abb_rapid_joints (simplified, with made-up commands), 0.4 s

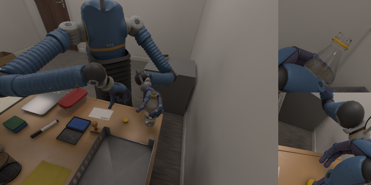R joints 82 49 -67 111 105 -77 -41, 642 -153 120, 1 -6 -100, -17 98 -6, 68, tips 15 0 143, 24 83 142, 6 83 142, -9 31 71. L joints 51 23 -52 116 -11 -67 136, 795 -65 159, 65 -73 -21, -75 -66 -1, 46, tips 14 0 144, 22 -66 141, 5 -57 141, -11 -69 137. Torso joints 237. Camera 1141 -300 609, -68 38 -63, 47 88 2
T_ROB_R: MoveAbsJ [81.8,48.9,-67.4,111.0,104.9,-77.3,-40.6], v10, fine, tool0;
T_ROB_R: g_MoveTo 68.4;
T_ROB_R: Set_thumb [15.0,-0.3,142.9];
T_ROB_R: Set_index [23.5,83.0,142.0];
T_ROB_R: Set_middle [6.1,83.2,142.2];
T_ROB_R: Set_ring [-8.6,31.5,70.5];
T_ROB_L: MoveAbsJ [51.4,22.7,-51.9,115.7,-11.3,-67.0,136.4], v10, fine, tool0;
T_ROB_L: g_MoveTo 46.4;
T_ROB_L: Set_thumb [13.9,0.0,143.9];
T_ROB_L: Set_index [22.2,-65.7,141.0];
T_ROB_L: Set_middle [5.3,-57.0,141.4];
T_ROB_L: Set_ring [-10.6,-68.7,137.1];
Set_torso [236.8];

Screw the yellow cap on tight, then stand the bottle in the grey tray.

T_ROB_R: MoveAbsJ [80.7,44.9,-70.0,105.1,102.4,-75.2,-43.7], v200, fine, tool0;
T_ROB_R: Set_thumb [15.1,-0.2,143.1];
T_ROB_R: Set_index [23.6,83.5,142.0];
T_ROB_R: Set_middle [6.9,83.1,141.8];
T_ROB_L: MoveAbsJ [49.7,21.6,-52.0,118.3,-19.1,-77.7,137.7], v80, fine, tool0;
T_ROB_L: g_MoveTo 30.8;
T_ROB_L: Set_thumb [14.7,-8.3,145.3];
T_ROB_L: Set_index [22.0,-60.4,139.3];
T_ROB_L: Set_middle [5.3,-53.7,140.1];
T_ROB_L: Set_ring [-10.4,-65.5,136.2];
Set_torso [237.8];
